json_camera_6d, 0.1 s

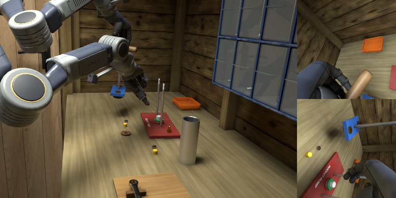R -17 -2 910, 56 76 32, -20 -25 95, 69, tips 15 5 125, 23 88 125, 6 90 125, -10 40 66, -21 39 59. L -105 -203 1034, -5 96 27, -58 19 -79, 19, tips 14 -25 124, 21 -64 124, 2 -54 126, -13 -54 122, -28 -57 109. Base. Camera 377, 5 -96 -27
{"right": {"position": [-0.017, -0.002, 0.910], "rotation": [-0.804, 0.594, -0.014, -0.202, -0.252, 0.946], "gripper": 0.069, "thumb": [0.015, 0.005, 0.125], "index": [0.023, 0.088, 0.125], "middle": [0.006, 0.090, 0.125], "ring": [-0.010, 0.040, 0.066], "little": [-0.021, 0.039, 0.059]}, "left": {"position": [-0.105, -0.203, 1.034], "rotation": [0.809, 0.203, -0.551, -0.585, 0.191, -0.788], "gripper": 0.019, "thumb": [0.014, -0.025, 0.124], "index": [0.021, -0.064, 0.124], "middle": [0.002, -0.054, 0.126], "ring": [-0.013, -0.054, 0.122], "little": [-0.028, -0.057, 0.109]}, "base": [0.000, 0.000, 0.000]}

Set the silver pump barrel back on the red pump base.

{"right": {"position": [-0.015, -0.014, 0.865], "rotation": [-0.835, 0.546, -0.064, -0.234, -0.249, 0.940], "gripper": 0.066, "thumb": [0.015, 0.006, 0.125], "index": [0.023, 0.084, 0.125], "middle": [0.006, 0.084, 0.125], "ring": [-0.010, 0.040, 0.065], "little": [-0.021, 0.039, 0.058]}, "left": {"position": [-0.105, -0.204, 1.033], "rotation": [0.809, 0.203, -0.551, -0.585, 0.192, -0.788], "gripper": 0.004, "thumb": [0.013, -0.037, 0.121], "index": [0.021, -0.062, 0.124], "middle": [0.004, -0.043, 0.120], "ring": [-0.013, -0.054, 0.122], "little": [-0.028, -0.057, 0.109]}, "base": [0.000, 0.000, 0.000]}
